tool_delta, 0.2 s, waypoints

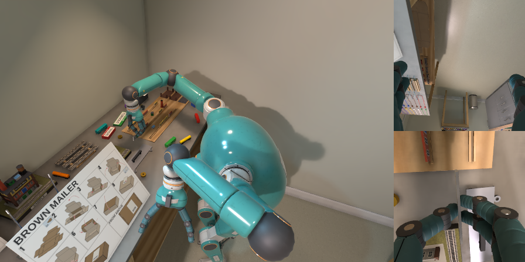R -263 785 933, 7 100 -2, 93 -8 -36, 0, tips 0 -8 144, 12 6 146, -12 6 146. L -47 659 334, -9 88 -47, 98 -1 -20, 126, tips 0 75 145, 12 -74 147, -12 -74 147. Base. Camera 866, 4 63 78, 100 -6 0

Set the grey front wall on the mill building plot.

R437483496501500499500t500524485i500479489m500480490 L500500500500500500500 B500500500
